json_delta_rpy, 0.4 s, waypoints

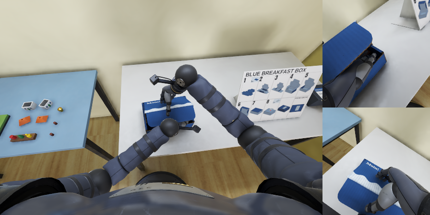R 456 -18 185, -41 13 -90, 90 22 -38, 85, tips 15 -3 124, 21 97 126, 4 97 125, -13 97 122, -28 97 106. L 385 -102 36, -21 -18 -96, -97 19 18, 30, tips 55 -104 74, 27 -144 97, 4 -153 102, -18 -145 97, -40 -123 85. Base. Head 0 58. Camera 118 0 725, 53 0 -85, 0 -100 0

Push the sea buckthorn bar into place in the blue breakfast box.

{"right": {"position": {"x": 0.1, "y": 0.2, "z": -1.0}, "thumb": {"thumb_x": 0.2, "thumb_y": -0.3, "thumb_z": 0.0}, "index": {"index_x": -0.1, "index_y": -0.1, "index_z": 0.0}, "middle": {"middle_x": 0.0, "middle_y": -0.1, "middle_z": 0.0}, "ring": {"ring_x": 0.0, "ring_y": 0.2, "ring_z": 0.0}, "little": {"little_x": -0.2, "little_y": 0.6, "little_z": 0.0}}, "left": {"position": {"x": 5.2, "y": 10.2, "z": -3.8}, "rotation": {"roll": 0.1, "pitch": -2.0, "yaw": -0.2}, "grip": 0.32, "thumb": {"thumb_x": 0.8, "thumb_y": 0.4, "thumb_z": 0.5}, "index": {"index_x": -0.4, "index_y": 0.6, "index_z": 0.3}, "middle": {"middle_x": 0.1, "middle_y": 0.3, "middle_z": 0.1}, "ring": {"ring_x": 0.0, "ring_y": -0.1, "ring_z": -0.1}, "little": {"little_x": 0.1, "little_y": -0.7, "little_z": -0.7}}}
